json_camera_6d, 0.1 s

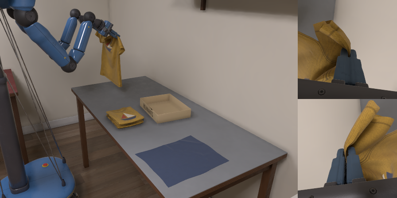R -213 -422 1739, 70 37 61, -50 87 5, 7. L -373 -528 1990, 70 37 61, 50 -86 -4, 3. Base. Camera 1553, 1 -92 -38
{"right": {"position": [-0.213, -0.422, 1.739], "rotation": [0.512, 0.337, -0.790, -0.498, 0.866, 0.046], "gripper": 0.007}, "left": {"position": [-0.373, -0.528, 1.990], "rotation": [-0.508, -0.336, 0.793, 0.501, -0.864, -0.045], "gripper": 0.003}, "base": [0.000, 0.000, 0.000]}

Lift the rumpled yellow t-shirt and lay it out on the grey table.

{"right": {"position": [-0.212, -0.422, 1.738], "rotation": [0.513, 0.337, -0.789, -0.498, 0.866, 0.047], "gripper": 0.005}, "left": {"position": [-0.372, -0.528, 1.988], "rotation": [-0.508, -0.337, 0.793, 0.501, -0.864, -0.046], "gripper": 0.000}, "base": [0.000, 0.000, 0.000]}
